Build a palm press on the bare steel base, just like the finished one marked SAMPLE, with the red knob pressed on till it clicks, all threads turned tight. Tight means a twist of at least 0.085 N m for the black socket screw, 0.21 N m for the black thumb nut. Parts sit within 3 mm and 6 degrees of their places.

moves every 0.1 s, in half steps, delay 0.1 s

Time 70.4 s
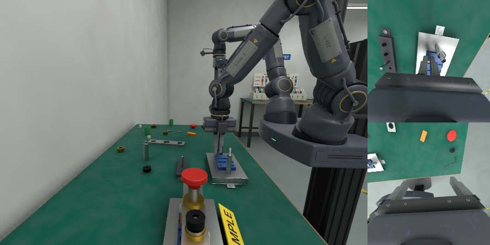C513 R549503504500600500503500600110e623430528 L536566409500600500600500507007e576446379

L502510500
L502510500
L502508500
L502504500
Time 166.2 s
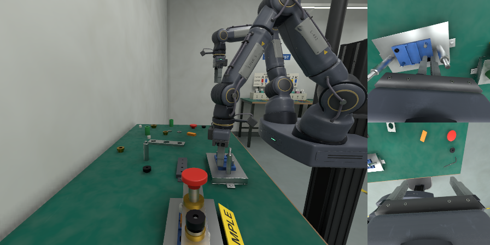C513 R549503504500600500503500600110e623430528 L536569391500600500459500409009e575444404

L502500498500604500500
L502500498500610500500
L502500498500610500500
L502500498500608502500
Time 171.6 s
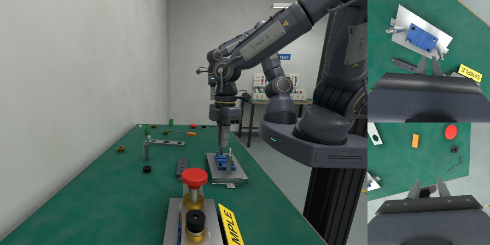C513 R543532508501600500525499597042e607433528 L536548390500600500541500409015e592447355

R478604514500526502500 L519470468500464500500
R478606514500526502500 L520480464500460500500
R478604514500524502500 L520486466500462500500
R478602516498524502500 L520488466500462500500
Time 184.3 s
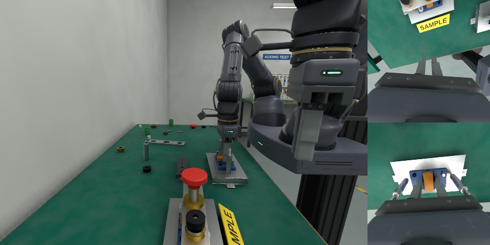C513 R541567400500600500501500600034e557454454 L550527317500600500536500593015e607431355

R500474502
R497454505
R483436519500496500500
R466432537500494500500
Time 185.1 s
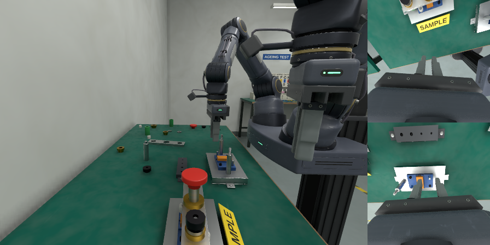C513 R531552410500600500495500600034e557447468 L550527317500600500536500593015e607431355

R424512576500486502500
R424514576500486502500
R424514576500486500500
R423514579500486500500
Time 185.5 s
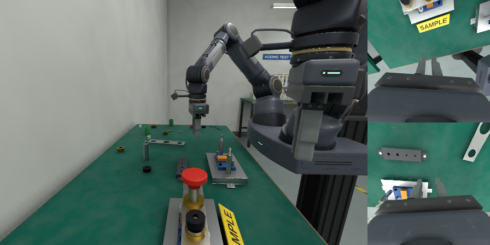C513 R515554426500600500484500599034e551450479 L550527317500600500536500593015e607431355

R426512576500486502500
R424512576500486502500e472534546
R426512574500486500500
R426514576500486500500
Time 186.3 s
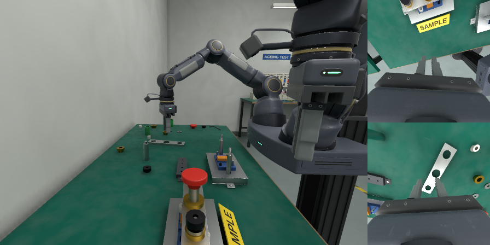C513 R479560460500600500462500593034e539468498 L550527317500600500536500593015e607431355

R426514574500486502500
R424514576500486502500
R427516572500486502500
R434522564500486502500
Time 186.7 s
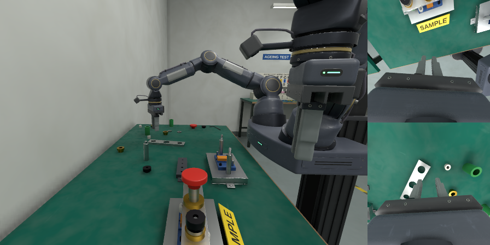C513 R463563476501600499453501588034e533481500 L550527317500600500536500593015e607431355

R459532544
R481536522
R495522505
hold
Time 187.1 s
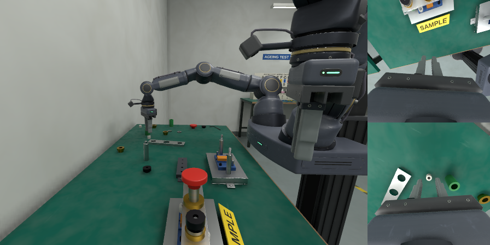C513 R456569484500600499449501586034e530490499 L549527317500600500536500593015e607431355

hold
R502498502500498500500
hold
R504502499
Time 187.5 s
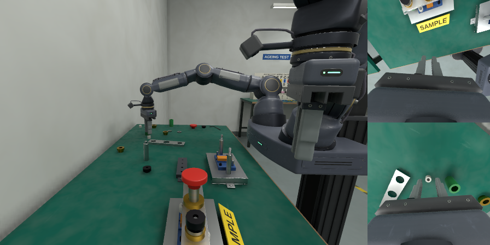C513 R455570484500600500448500585034e530491499 L550527317500600500536500593015e607431355

R506514499
R506526501
R504532501
R502528502
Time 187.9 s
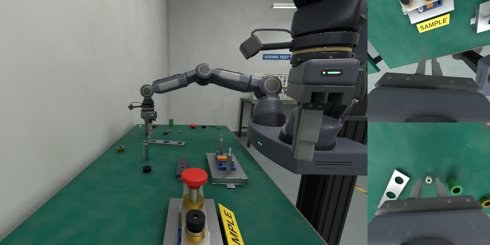C513 R456574484500600500448500585034e529493499 L550527317500600500536500593015e607431355

R500514502
hold
hold
R504498501500500500466
hold
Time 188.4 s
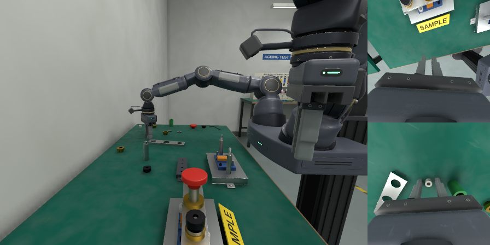C513 R456577484500600500448500585034e529495499 L550527317500600500536500593015e607431355

R502498502
hold
hold
hold
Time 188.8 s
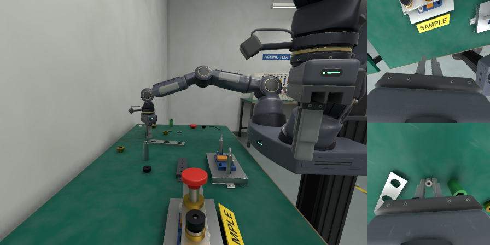C513 R456577484500600500448500585017e529494499 L550527317500600500536500593015e607431355

hold
hold
R506476497
R513456492500498500500
R533454470500490500500
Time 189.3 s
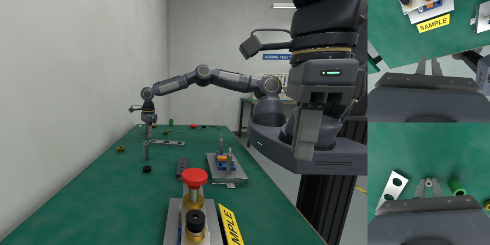C513 R457573483500600500447500585017e530490500 L549527317500600500536500593015e607431355

R557466445500482500500
R573476428500478500500e523432504
R578482423500478500500e520444498
R579486421500476500500
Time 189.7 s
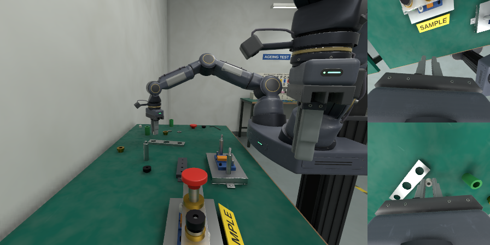C513 R470568469500600500436500576017e535476500 L550527317500600500536500593015e607431355

R578486423500476498500
R578486425500478498500
R578486423500478500500
R578486423500478500500
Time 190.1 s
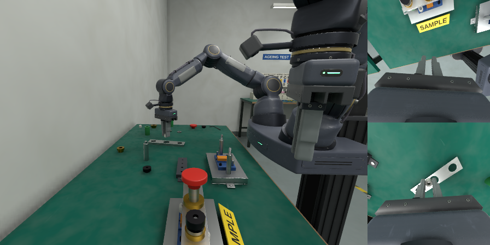C513 R487565452500600501423499564017e539466496 L550527317500600500536500593015e607431355

R576486424498478498500
R580486423498476498500
R578486425500476500500
R580486423500476500500
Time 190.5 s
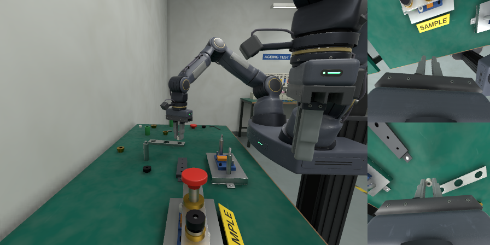C513 R503562435500600500413500550017e542461488 L550527317500600500536500593015e607431355

R578486423500478500500
R576486426500478500500e511490459
R578486423500476500500
R576486426500476498500
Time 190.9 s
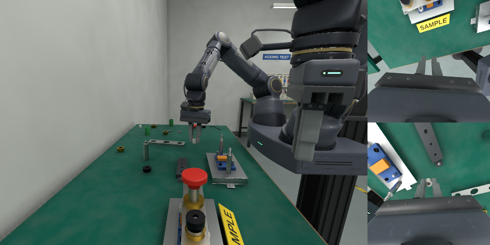C513 R517560421499600500407499537017e544458481 L550527317500600500536500593015e607431355

R579484421498476498500
R580486423498478500500
R580488423500478500500
R578492425500478500500
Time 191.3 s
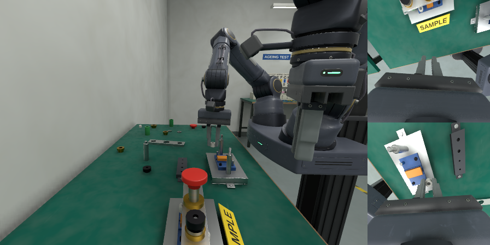C513 R535557402500600500402500518017e549456467 L550527317500600500536500593015e607431355

R571498433500478500500
R547516455498486500500
R524532477498492500500
R507524495
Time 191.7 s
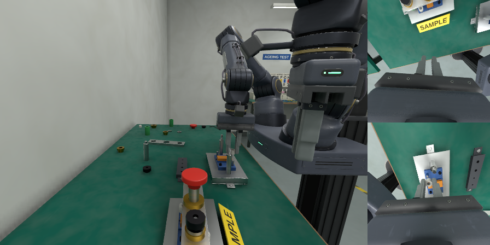C513 R545559391500600500400500508017e551458458 L550527317500600500536500593015e607431355

R504508501500500500500
hold
hold
R500500502
R500504502
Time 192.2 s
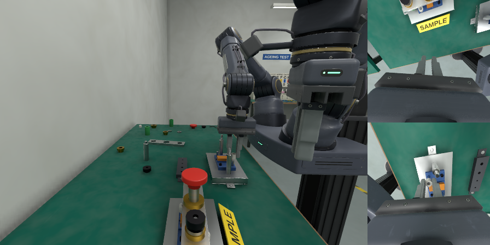C513 R546561391500600500400500507017e551459457 L550527317500600500536500593015e607431355

R502506502
R502508502
R502510502
R502510502
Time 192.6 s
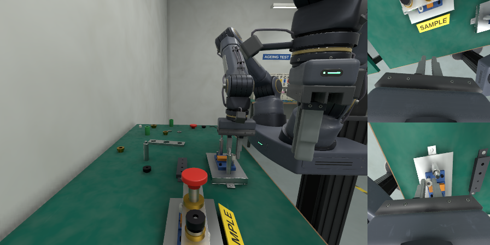C513 R546563391500600500400500507017e550460456 L550527317500600500536500593015e607431355

R502508502
R502508502
R502508502
R500508502
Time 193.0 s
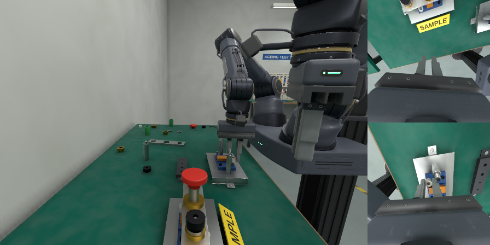C513 R546565391500600500400500507017e550461455 L550527317500600500536500593015e607431355

R500508502
R500510502
R502510502
R502508502e492510499
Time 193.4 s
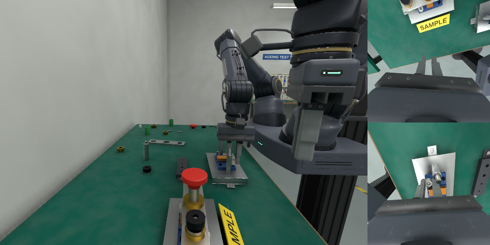C513 R546567391500600500400500507017e550462454 L550527317500600500536500593015e607431355

R502508502
hold
R502498502
hold
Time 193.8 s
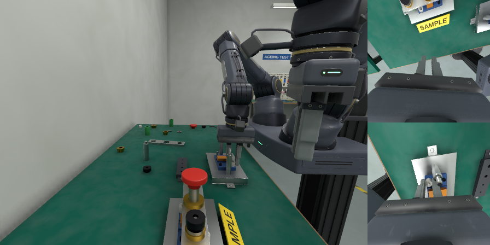C513 R546568391500600500400500507017e549463454 L550527317500600500536500593015e607431355

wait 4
R500498502500500500517
hold
hold
R502500502
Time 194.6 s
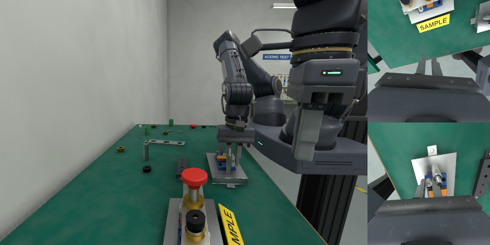C513 R546568391500600500400500507018e549463454 L550527317500600500536500593015e607431355

hold
hold
R502496502
R502478502
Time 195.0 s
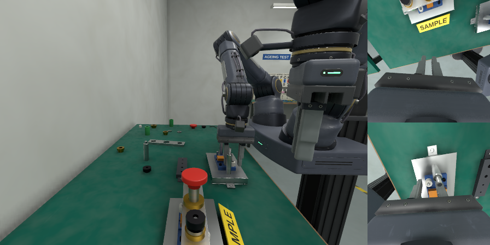C513 R546568391500600500400500507034e549463454 L550527317500600500536500593015e607431355

R501458504
R490442514498504500500
R477438530498510500500
R458446552498518500500
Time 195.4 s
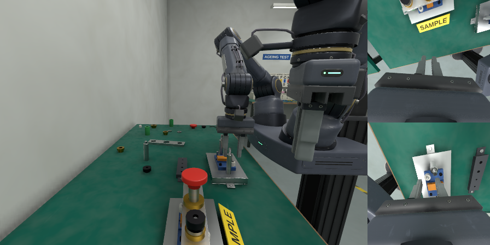C513 R543557394500600499401500511034e550457461 L550527317500600500536500593015e607431355

R443462571496524501500
R431472583496530501500
R432480585496530503500
R432486585496530503500
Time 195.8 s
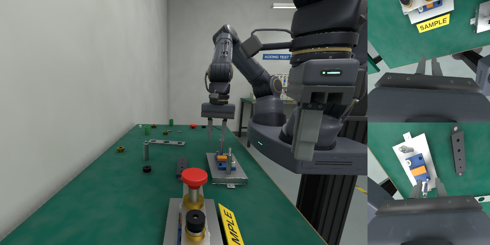C513 R530551410498600497405499530034e550452476 L549527317500600500536500593015e607431355

R432492585496528503500
R432500585496528503500
R430504586497530505500e496502558
R428506588497530505500
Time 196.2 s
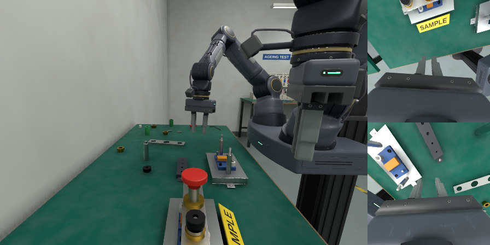C513 R517551426496600494412499547034e551450486 L550527317500600500536500593015e607431355

R430506588497530505500
R428504588497530505500
R432504585499528504500
R430506588499528504500
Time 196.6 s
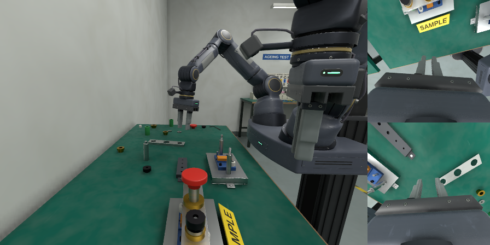C513 R502552444492599493425498566034e550451497 L550527317500600500536500593015e607431355

R430506588497530507500
R430506586497530507500
R428506586497530505500
R432506585497528505500
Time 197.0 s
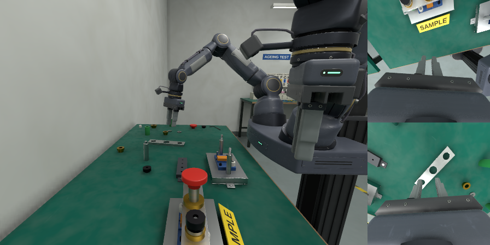C513 R486554463487599494441497581034e549454505 L550527317500600500536500593015e607431355

R432504585497528505500
R430504586497528505500
R428506588497530505500
R432506585499530504500
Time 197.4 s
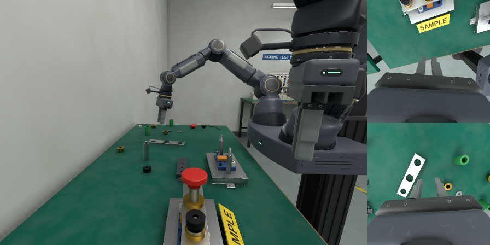C513 R471555481483598495459498591034e546460510 L550527317500600500536500593015e607431355

R432504585499530504500
R431504589497530507500e475552519
R428506588497528507500e473562517
R430506586497528505500
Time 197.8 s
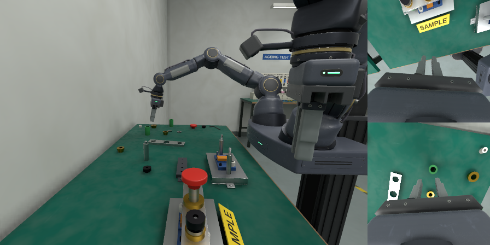C513 R454557502479598498483499599034e540473515 L550527317500600500536500593015e607431355

R433506581497528505500
R450514564499522504500
R472524537501512504500
R489518516500506502500
